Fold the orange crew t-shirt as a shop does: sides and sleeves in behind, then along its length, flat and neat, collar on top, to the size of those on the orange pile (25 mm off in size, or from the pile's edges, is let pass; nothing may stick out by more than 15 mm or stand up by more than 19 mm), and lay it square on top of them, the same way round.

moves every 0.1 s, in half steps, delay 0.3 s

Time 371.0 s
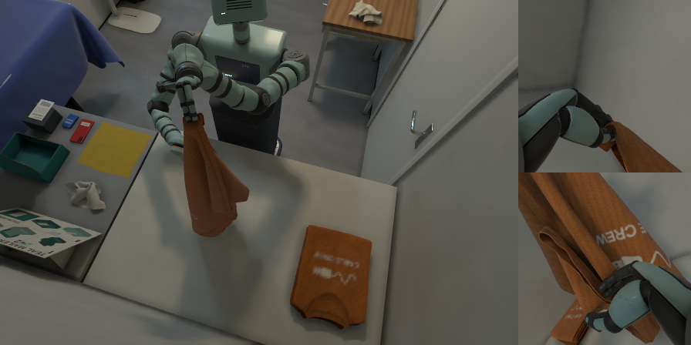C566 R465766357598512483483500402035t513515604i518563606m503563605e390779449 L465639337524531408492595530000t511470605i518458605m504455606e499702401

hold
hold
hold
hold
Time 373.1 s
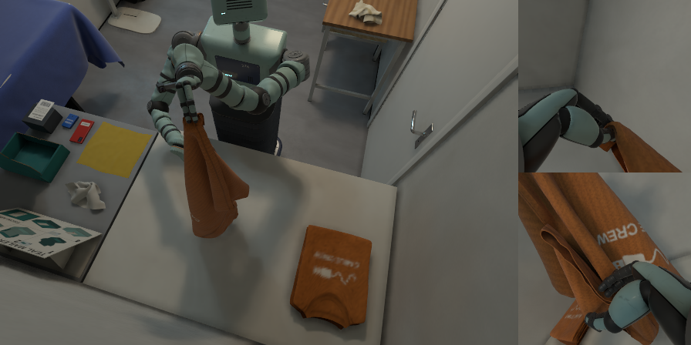C566 R465766357598512483483500402035t513515604i518563606m503563605e390779449 L465639337524531408492595530000t511470605i518458605m504455606e500703401

R502490501501516503500e530528508
R502490501501518503500e533526507
R502492501502518501500
R502490501502516501500
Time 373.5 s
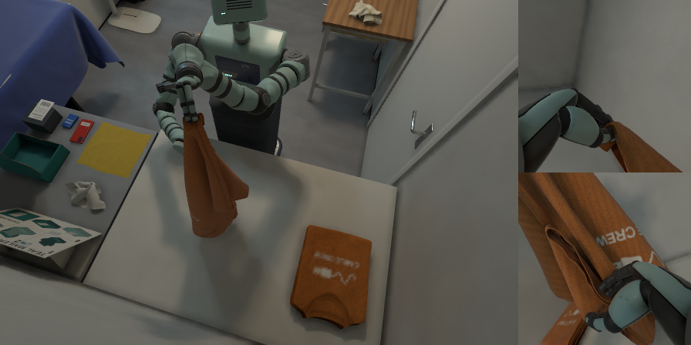C566 R465765357595514474474500404035t513515604i518563606m503563605e394784451 L465639337524531408492595530000t511470605i518458605m504455606e500703401

R502490501501516503500
R502492501501518503500
R502494501501518503500e530514504
R504496500501516503500
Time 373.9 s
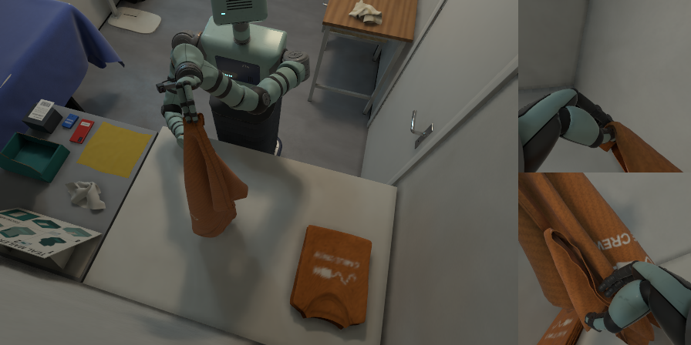C566 R464764356591516462461500408035t513515604i518563606m503563605e402789453 L465639337524531408492595530000t511470605i518458605m504455606e499702401

R505500499501516503500e525508501
R505500499501516503500
R505500499501516503500e525506501
R505502499502516501500e521504500
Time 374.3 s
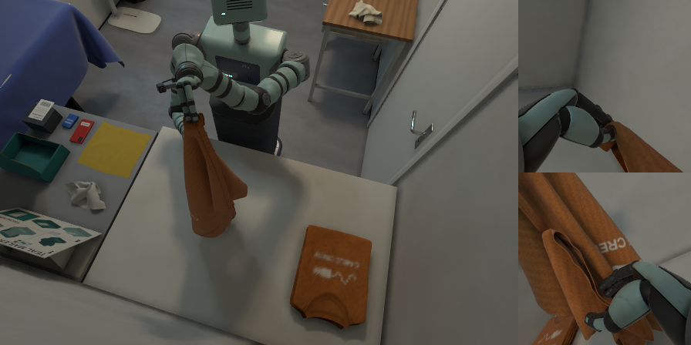C566 R464763356586518452451500413035t513515604i518563606m503563605e409793454 L465639337524531408492595530000t511470605i518458605m504455606e499703401

R505502499502516501500
R505502499501516503500e523504500
R507502500501516503500
R505502499501516503500e520500498
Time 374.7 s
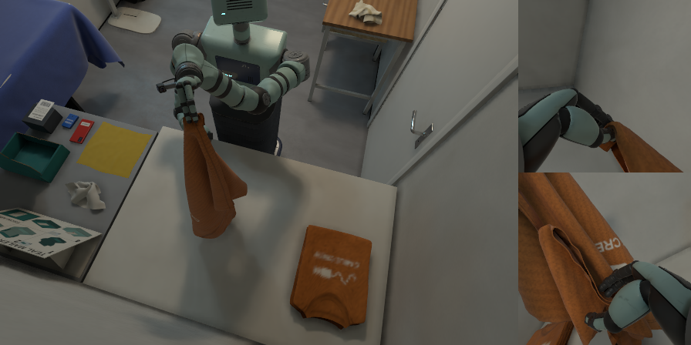C566 R465764354579520442441500419035t513515604i518563606m503563605e414794455 L465639337524531408492595530000t511470605i518458605m504455606e499702401

R505502499502514501500
hold
hold
hold
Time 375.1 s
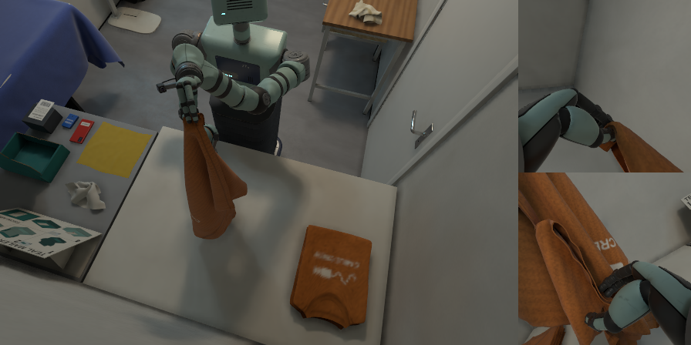C566 R466766353570522432430500428035t513515604i518563606m503563605e420795455 L465639337524531408492595530000t511470605i518458605m504455606e499702401

hold
hold
hold
R499496502
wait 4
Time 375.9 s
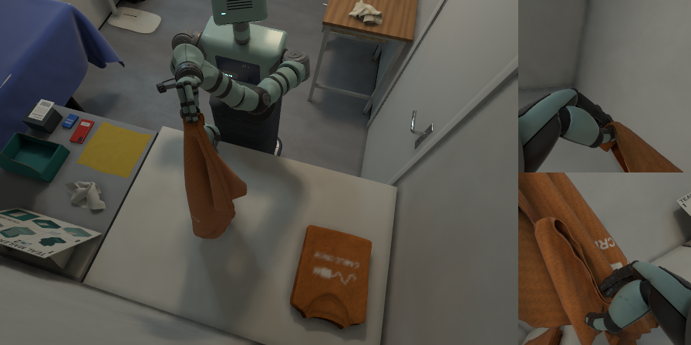C566 R466766353569522431429500429035t513515604i518563606m503563605e421795455 L465639337524531408492595530000t511470605i518458605m504455606e499703401

R502498501t500502501i500498500m500499500e490494494
R503498499t500505501i500494500m500495500e483492490
R501498498t500505500e485492489
R501498498t500506500i500494500m500495500e485492489
R501496498t500505500i500494500m500495500e485490489
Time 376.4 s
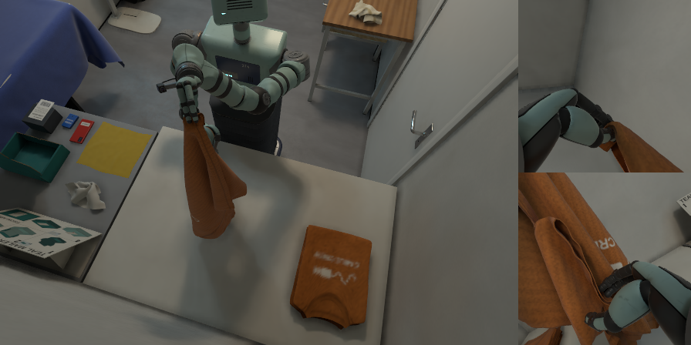C566 R466766353569522431429500429034t513516604i518562606m503563605e421795455 L465639337524531408492595530000t511470605i518458605m504455606e499702401

R501496498t500504500i500494500m500495500e485490489
R503498499t500505500i500494500m500495500e485490489
R503498499t500505500i500494500m500495500e485490489
R502496497t500505500i500494500m500495500e486488488
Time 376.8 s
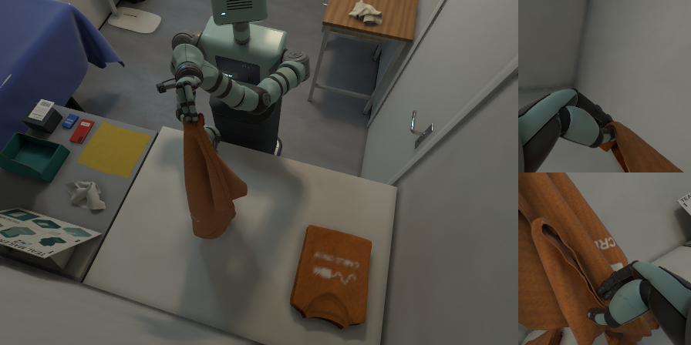C566 R466766352569522431429500429020t513522605i518554606m503556605e417793453 L465639337524531408492595530000t511470605i518458605m504455606e499702401

Rt500505500i500493500m500495500e487488490
R500498500t500505500i500493499m500495500
Rt500505500i500492498m500495500
Rt500505500m500495500
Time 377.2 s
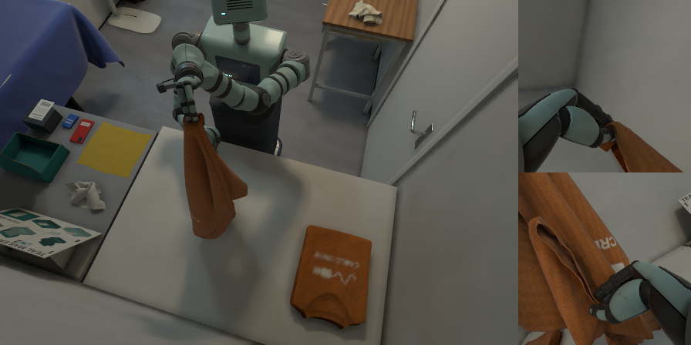C566 R466766351569522431429500430009t513527605i518547606m503550605e414791451 L465639337524531408492595530000t511470605i518458605m504455606e499703401

Rt500506500m500495500
Rt500508500m500495500
Rt500509499m500494500
Rt501513496i499494498m500497499
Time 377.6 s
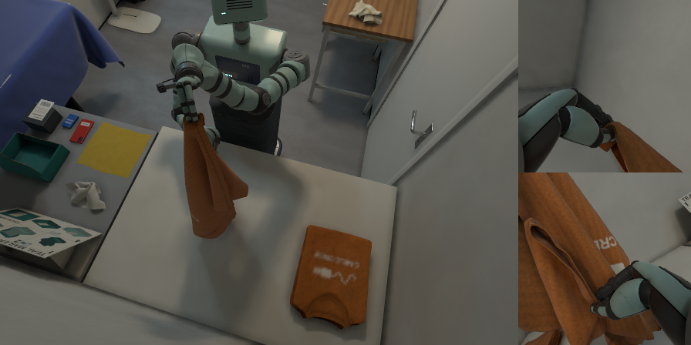C566 R466766351569522431429500429000t513530605i518542606m503545605e413791450 L465639337524531408492595530000t511470605i518458605m504455606e500703401

Rt504531487i497481491m501490495
Rt507544474i495472483m502485490
Rt508547469i495470480m502484489
Rt508546470m502484490
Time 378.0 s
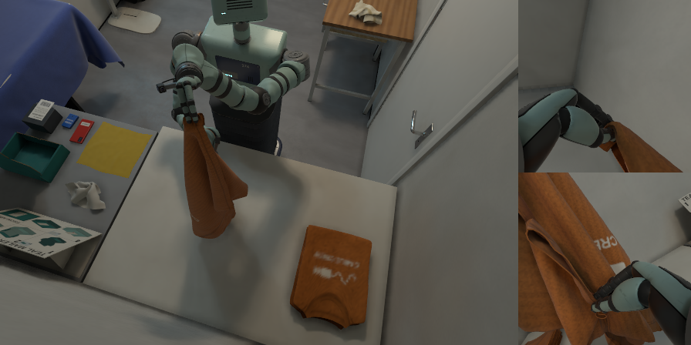C566 R466766350569522431429500429000t512533606i518543606m503541606e413791450 L465639337524531408492595530000t511470605i518458605m504455606e499702401

Ri495472481
hold
Rm502486491
hold
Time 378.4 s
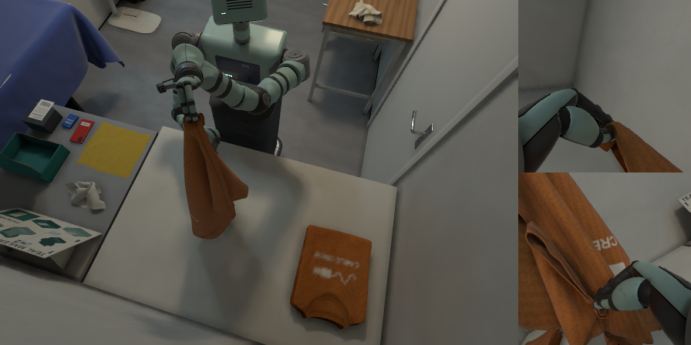C566 R466766351569522431429500429000t512537605i518540605m503539605e413791450 L465639337524531408492595530000t511470605i518458605m504455606e500702401

hold
Li495529481
Rt508544470
hold
